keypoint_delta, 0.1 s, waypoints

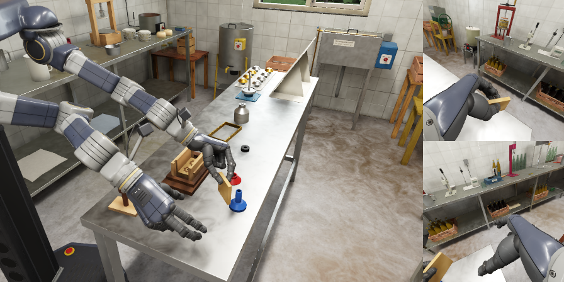R -43 481 474, 64 71 29, 42 0 -91, 96, tips 15 -11 123, 24 105 125, 6 106 125, -10 40 66, -22 39 59. L 41 496 616, 29 72 -63, -91 -1 -42, 5, tips 15 -34 124, 24 -54 125, 7 -55 125, -10 -42 57, -22 -41 52. Base. Camera 669, 1 53 85, 100 -1 0

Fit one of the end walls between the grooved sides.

R501501497498500501500500501t500499500i500500500m500500500r500499499l500500500 L500501497506499503496499498t501488496i498506498m499505497r500499499l500499499 B493520484
